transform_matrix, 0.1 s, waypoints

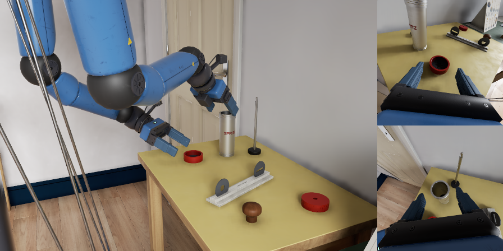R 544 83 161, 65 27 -71, 38 -92 0, 75. L 428 149 38, 53 -73 -42, -81 -59 0, 80. Camera -35 -749 421, 46 84 -30, 87 -49 -2
right matrix: 0.655 0.380 0.653 0.544 0.268 -0.925 0.269 0.083 0.707 -0.001 -0.708 0.161; gripper: 0.075
left matrix: 0.248 -0.809 0.533 0.428 -0.343 -0.588 -0.733 0.149 0.906 -0.001 -0.423 0.038; gripper: 0.080

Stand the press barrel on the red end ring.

right matrix: 0.652 0.381 0.655 0.551 0.269 -0.924 0.270 0.085 0.708 0.000 -0.706 0.150
left matrix: 0.257 -0.807 0.532 0.435 -0.350 -0.591 -0.727 0.140 0.901 0.001 -0.434 0.033
